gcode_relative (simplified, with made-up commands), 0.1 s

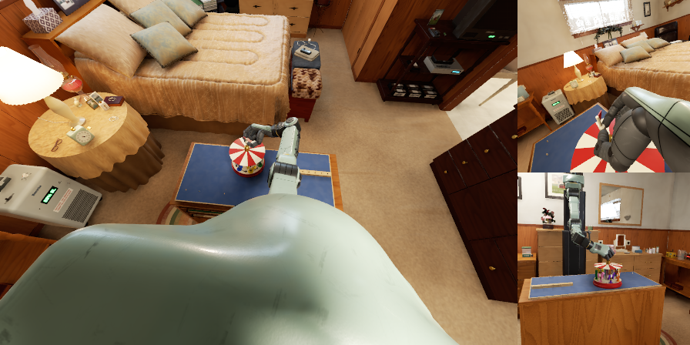R 592 298 978, -64 45 -62, 57 82 0, 0, tips 23 43 128, 24 69 131, 8 53 82, -13 50 73. Base. Head 21 62. Camera 69 23 1726, 45 17 -88, 37 -93 0

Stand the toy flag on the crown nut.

G4 P0
